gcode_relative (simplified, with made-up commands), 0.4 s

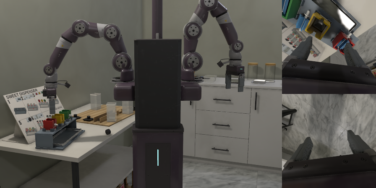R 52 -417 299, 0 0 -100, 92 40 0, 94. L 29 572 186, 0 1 -100, -96 -29 0, 86. Base. Camera -1650 35 592, 98 3 -19, 3 -100 -1

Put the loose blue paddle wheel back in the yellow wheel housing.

T2 G91 G1 X20.7 Y0.2 Z0.8 A-0.1 B-0.3 C15.8 S85.9
